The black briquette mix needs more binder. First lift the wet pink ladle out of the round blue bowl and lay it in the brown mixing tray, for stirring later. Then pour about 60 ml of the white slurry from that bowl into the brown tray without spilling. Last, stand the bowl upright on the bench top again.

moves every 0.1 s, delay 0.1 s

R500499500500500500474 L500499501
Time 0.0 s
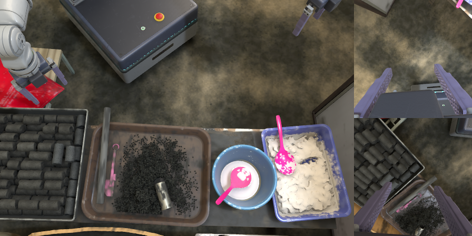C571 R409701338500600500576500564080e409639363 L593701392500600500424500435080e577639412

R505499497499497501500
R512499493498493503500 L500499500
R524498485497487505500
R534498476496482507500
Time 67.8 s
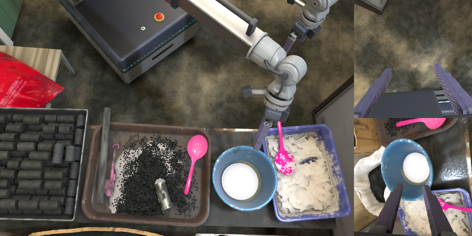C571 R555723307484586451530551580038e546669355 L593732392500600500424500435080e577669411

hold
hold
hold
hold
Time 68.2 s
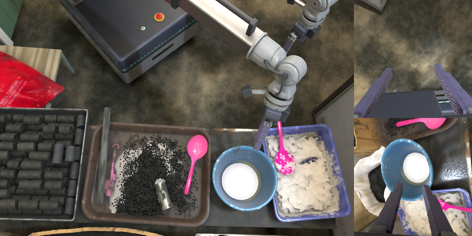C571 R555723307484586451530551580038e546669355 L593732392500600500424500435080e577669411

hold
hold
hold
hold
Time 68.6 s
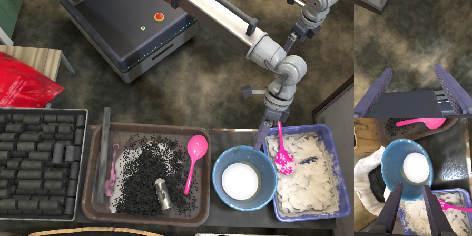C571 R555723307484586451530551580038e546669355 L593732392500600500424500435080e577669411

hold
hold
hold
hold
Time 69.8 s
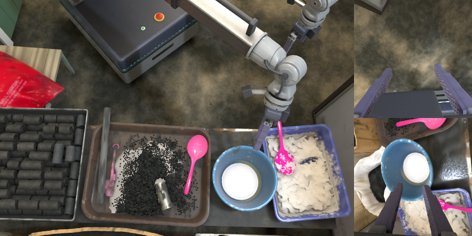C571 R555723307484586451530551580038e546669355 L593732392500600500424500435080e577669411

hold
hold
hold
hold
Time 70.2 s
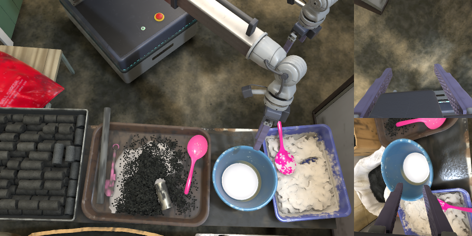C571 R555723307484586451530551580038e546669355 L593732392500600500424500435080e577669411

hold
hold
hold
hold
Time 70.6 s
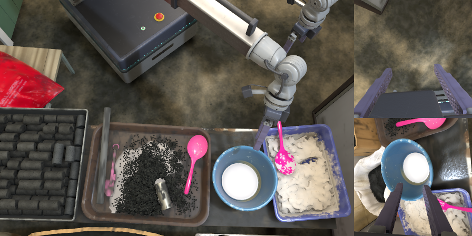C571 R555723307484586451530551580038e546669355 L593732392500600500424500435080e577669411

hold
hold
hold
hold
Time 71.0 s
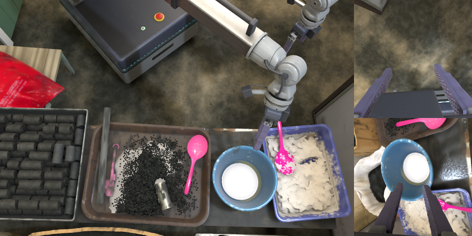C571 R555723307484586451530551580038e546669355 L593732392500600500424500435080e577669411

hold
hold
hold
hold
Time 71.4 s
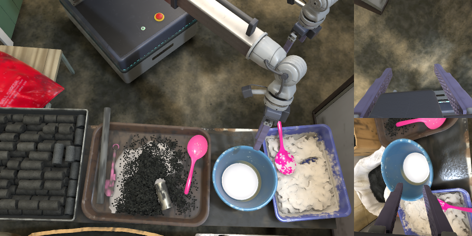C571 R555723307484586451530551580038e546669355 L593732392500600500424500435080e577669411

hold
hold
hold
hold
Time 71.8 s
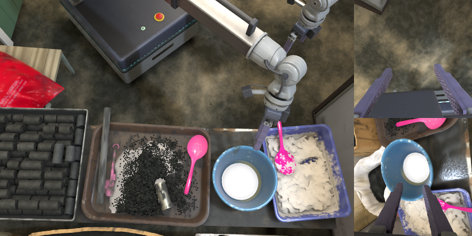C571 R555723307484586451530551580038e546669355 L593732392500600500424500435080e577669411

hold
hold
hold
hold
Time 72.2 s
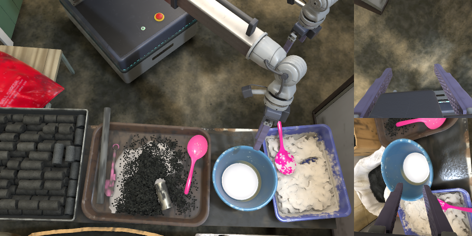C571 R555723307484586451530551580038e546669355 L593732392500600500424500435080e577669411

hold
hold
hold
hold
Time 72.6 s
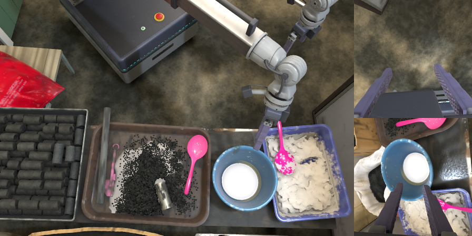C571 R555723307484586451530551580038e546669355 L593732392500600500424500435080e577669411

done
